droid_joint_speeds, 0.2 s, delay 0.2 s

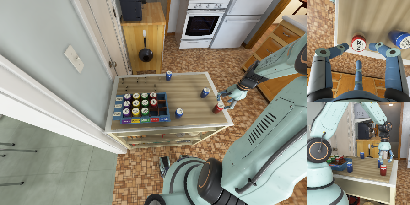R joints 37 21 110 7 43 -26, 355 -272 129, 0 0 -100, 96 -27 0, 57, tips 0 -36 147, 32 18 147, -31 18 147. Torso joints 278. Base. Head -4 58. Camera 41 205 684, 53 -4 -85, -7 -100 0

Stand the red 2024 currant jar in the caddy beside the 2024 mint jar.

[-0.03, 0.09, 0.07, -0.03, -0.18, 0.04, 0.60, 0.000, 0.000, 0.000, 0.000, 0.000, 0.000, 0.000, 0.000, 0.000, 0.000, 0.000, 0.000, 0.00, 0.00, 0.00]
